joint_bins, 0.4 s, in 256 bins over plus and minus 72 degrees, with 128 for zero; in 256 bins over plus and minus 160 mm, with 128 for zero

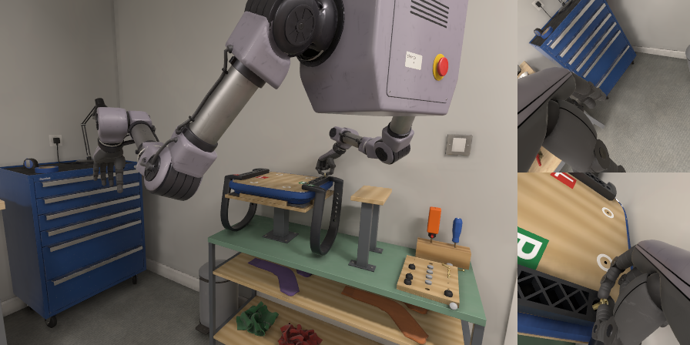R joints 28 31 71 39 -67 -19, 599 -499 1018, 0 0 -100, 99 14 0, 0, tips 15 35 108, 22 55 110, 5 44 67, -12 41 60, -27 39 55. L joints 24 24 90 24 -77 0, 592 425 1066, 0 0 -100, -100 0 0, 96, tips 15 12 123, 26 -105 124, 5 -106 125, -16 -106 122, -40 -102 103. Torso joints 613. Base. Camera -365 529 1263, 82 -54 -17, -55 -84 2

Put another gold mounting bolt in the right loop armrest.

128 128 128 128 128 128 1 128 128 128 128 128 128 128 128 128 128 128 128 128 128 128 128 128 128 128 128 128 255 128 128 128 128 128 128 128 128 128 128 128 128 128 128 128 128 128 128 128
